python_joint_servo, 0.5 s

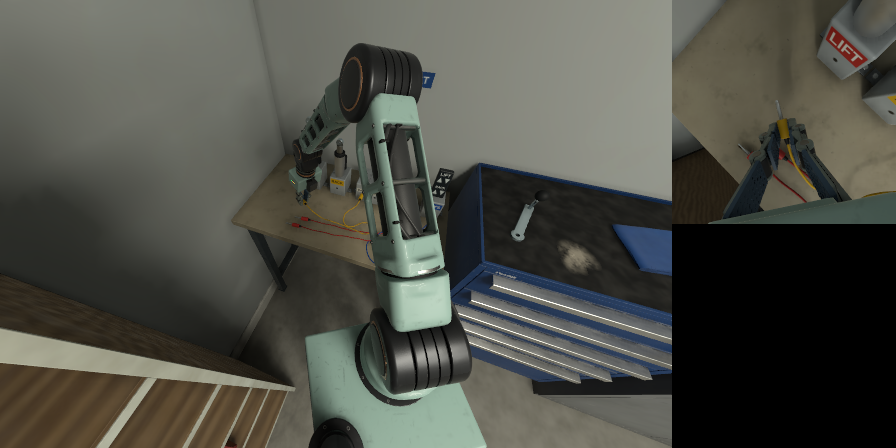R joints 3 47 18 94 -17 26 -6, 622 127 70, 24 13 -96, 47 -88 0, 14. Torso joints 386. Camera -7 121 714, 60 -12 -79, -20 -98 0
arm.servo_j([0.050, 0.828, 0.307, 1.642, -0.300, 0.452, -0.101])
arm.gripper.move(0.014)
torso.move(0.386)

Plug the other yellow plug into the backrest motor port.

arm.servo_j([-0.309, 0.757, -0.128, 1.735, -0.138, 0.422, 0.637])
arm.gripper.move(0.000)
